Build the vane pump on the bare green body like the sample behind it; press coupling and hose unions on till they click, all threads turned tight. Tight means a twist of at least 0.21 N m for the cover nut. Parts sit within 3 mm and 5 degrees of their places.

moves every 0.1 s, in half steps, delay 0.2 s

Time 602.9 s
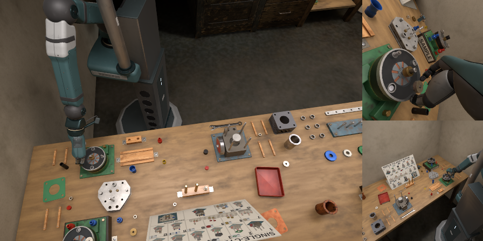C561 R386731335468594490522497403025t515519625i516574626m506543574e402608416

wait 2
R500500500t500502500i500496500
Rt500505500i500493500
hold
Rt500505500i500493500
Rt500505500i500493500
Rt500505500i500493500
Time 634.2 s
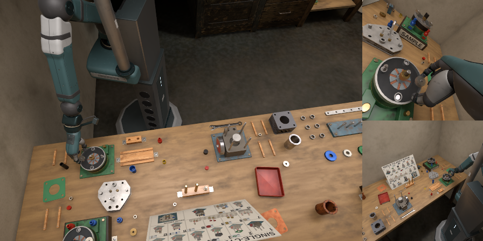C561 R386731340499600496478496403025t515523624i518583627m506543575e400605420

hold
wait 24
R499506532
R494506533504502500500
R492504534
R490504533
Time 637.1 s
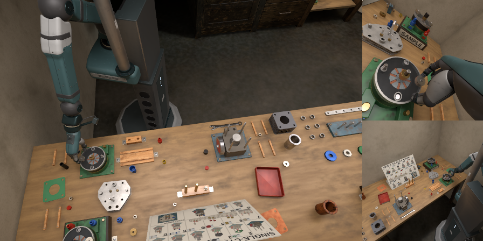C561 R386731340499600496478496403025t515523624i519583627m506543575e400604420

hold
hold
R495506531
hold
R495506531503504497500
hold
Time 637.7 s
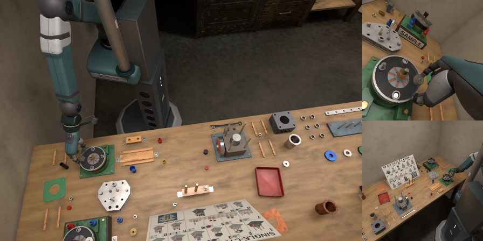C561 R385731340499600497478496403025t515523624i519583627m506543575e400604420

hold
hold
Ri496506503
R487506481i495525510
R475504478500504500500i496526509
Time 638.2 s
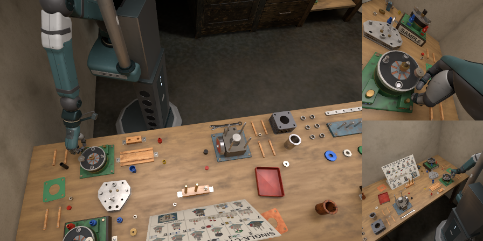C561 R385731345500600497476497403004t515523624i520541614m506543575e399605420

R480496480i498517504
R490496474500500500500
R501498468
R516498474500496500500
R527498483500494500500
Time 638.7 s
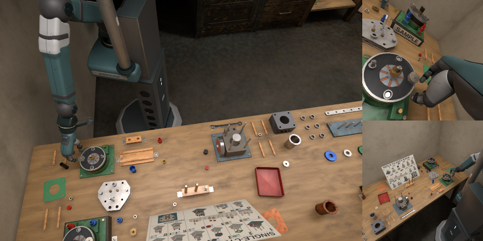C561 R381731338500600498475498403019t515523624i515570625m506543575e398607418

R529498489500494500500
R518500495500496500500
hold
hold
hold
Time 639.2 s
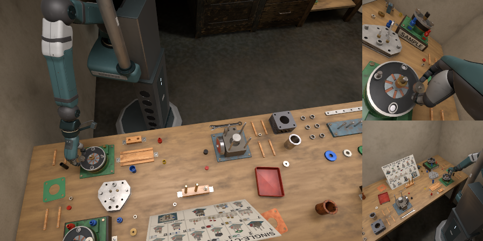C561 R386731335500600498479498402019t515523624i515571625m506543575e400609416

R502500510
R505502519
R505502524
R504502526
R500504529i501493499
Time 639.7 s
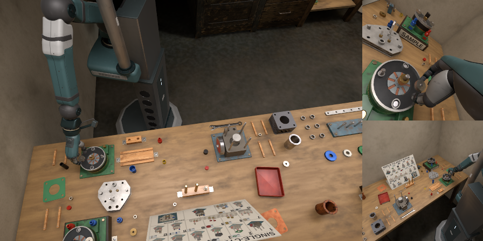C561 R387731337500600498479498402021t515523624i515575626m506543575e400608417

R500504530i501488499
R496506533500502500500i501483498
R492506534503504499500i501477498
R486506531503504499500i501470497
R483506528503504499500i501464497
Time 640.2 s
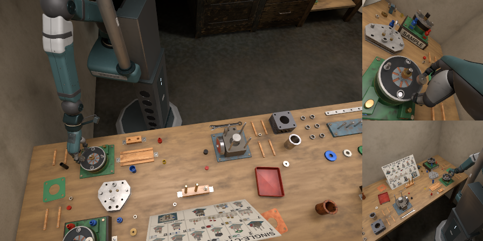C561 R387731341499600496478496402029t515524624i515591625m506543575e400606419

R487504525i503461495
Ri505465494
Ri501494499
Ri499512503
Ri498517504
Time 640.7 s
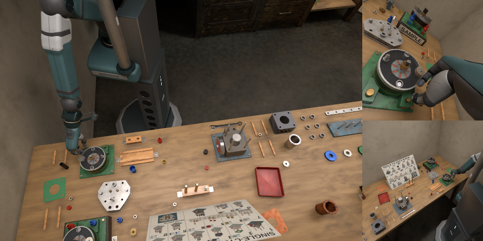C561 R384732345499600498476498403010t515523624i517553621m506543574e399605420

Ri499513503
R503500493i499508501
R504500480500498500500i499506501
R506498467
R510498457500496500500i499510502
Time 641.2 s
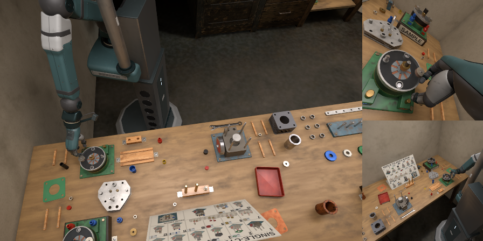C561 R384732345500600498476498403016t515523624i515566624m506543575e399605420

R513496451i499516503
R519496447499494502500i498524504
R518502453i497532506
R520500459i496540507
Ri496548508
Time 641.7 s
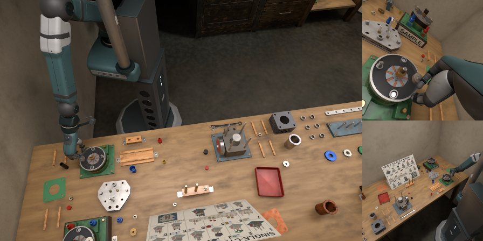C561 R384732339500600500478500403006t515523624i518546618m506543575e399607417

R506504492502500501500t500504500i495550508 B500500500
Ri495555507
Ri495555506
R497508481
Ri496552504
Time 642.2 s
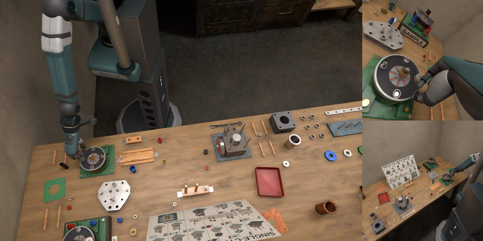C561 R385731341500600501478501402005t515527624i518550620m506543575e400607418

hold
R494510478
R495510481
R495508482i495550502
R495508482
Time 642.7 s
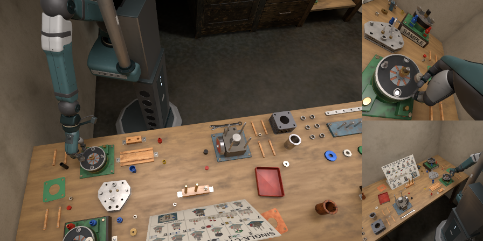C561 R385731341500600501478501402006t515527624i518552622m506543575e400606418

R497508483
R496506485
R495506487i494549502
R493506486
R493504486
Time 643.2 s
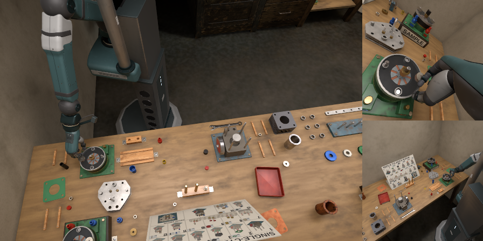C561 R386731342500600501478501402007t515527624i517555623m506543575e400606419

R493506486t500496500i495549498
R494506493i496548497
R497502503i496546497
R496490500
R494478489t500497500i497540496
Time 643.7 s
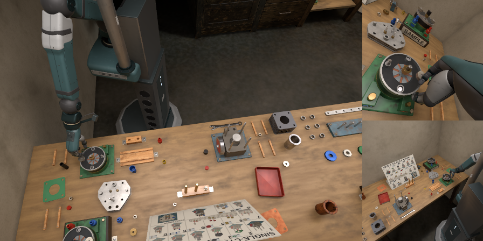C561 R386730344500600501479501402015t515524624i516564625m506543575e400605420

R493474471496500500500i497536496
R494474458
R500496465i500506499
R502498470496500500500i502476503
R503496473i502471503
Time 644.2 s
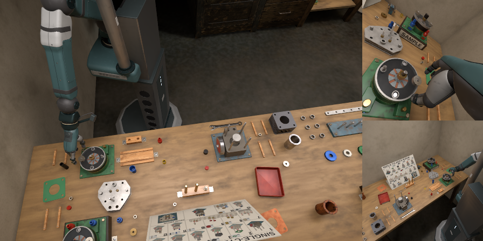C561 R386727339500600500479500402037t515521624i513603622m506543575e400604421

R502496475i501480501
R500500485i501491500
hold
Ri500498500
hold
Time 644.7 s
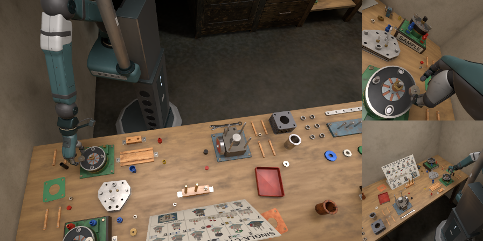C561 R387726334500600498479498402023t515521624i515574625m506543575e401606419

R503496497500500500500t501498500i500501500
R512480479500496500500i500501500
R522462460500494500500t500499500
R530448443500492500500
R537440431500492500500
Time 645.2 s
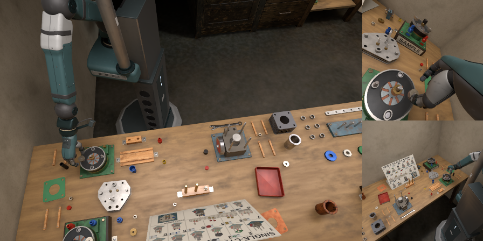C561 R389722330500600498481498402025t515519624i515574626m506543575e402605419

R540438428500492500500
R540442430500492500500
R531454444498494499500
R524466460498494499500
R513482480
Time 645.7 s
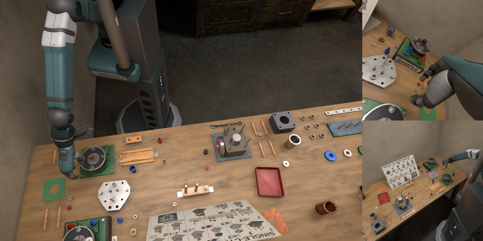C561 R397708314500600499488499401025t515519624i515574626m506543575e406607417

hold
hold
hold
R500500500500500500500 B498500502
B491500506
B483500512
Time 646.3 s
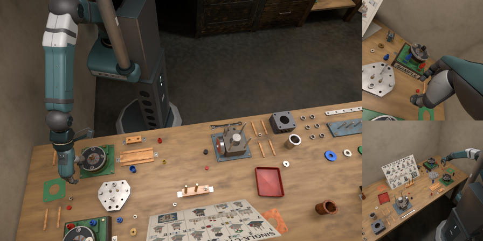C561 R400705310500600498490498401025t515519624i515574626m506543575e407608416

B474500519
B465499525
R502498501 B457499530
B451499534
B446498539
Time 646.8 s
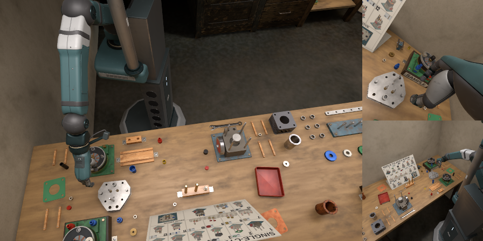C561 R419705307500600498495498400025t515519624i515574626m506543575e421608412

B440498544
R502500501 B435497545
R504500502 B432497547
B430497550
B429497549
